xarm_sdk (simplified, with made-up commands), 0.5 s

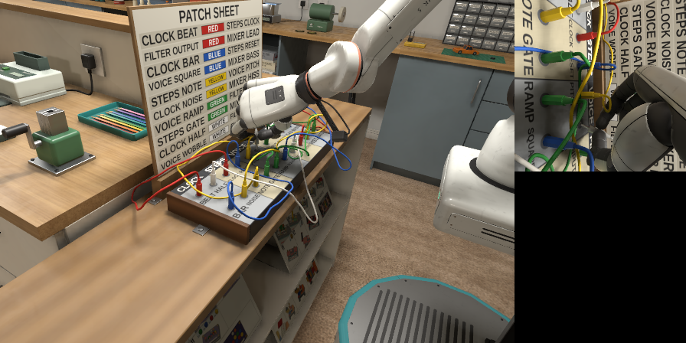R 607 164 64, 42 -50 -76, 77 64 1, 0, tips 24 52 155, 26 77 157, 9 64 89, -14 61 80, -31 60 72. Base. Camera 245 830 421, 40 -76 -51, -87 -50 6
arm.set_servo_cartesian([606.8, 163.5, 64.0, 179.4, 40.6, 129.5])
arm.set_gripper_position(0)
arm.move_thumb(24.0, 52.4, 155.3)
arm.move_index(26.3, 76.7, 157.5)
arm.move_middle(9.3, 63.6, 88.9)
arm.move_ring(-14.4, 60.8, 79.6)
arm.move_little(-31.2, 59.6, 72.3)
base.move(0.0, 0.0, 0.0)

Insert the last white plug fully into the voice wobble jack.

arm.set_servo_cartesian([603.0, 168.5, 60.1, 179.4, 40.6, 129.5])
arm.move_thumb(25.0, 57.4, 152.3)
arm.move_index(27.3, 71.7, 154.5)
arm.move_middle(9.3, 63.6, 89.9)
arm.move_ring(-14.8, 61.2, 79.9)
arm.move_little(-30.5, 59.6, 72.2)
base.move(0.0, 0.1, 0.0)
